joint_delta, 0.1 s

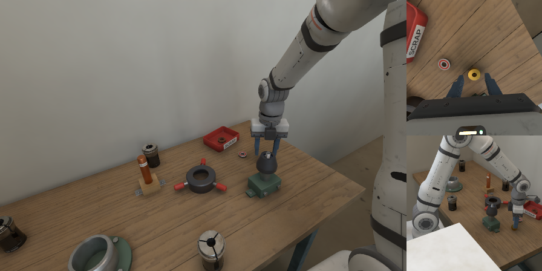R joints 14 18 119 0 43 -163, 485 -104 48, -1 0 -100, -51 -86 0, 49. Torso joints 378. Base. Camera 67 271 468, 79 -28 -54, -38 -92 -7

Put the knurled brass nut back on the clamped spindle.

R500518509500474500500 B500500500
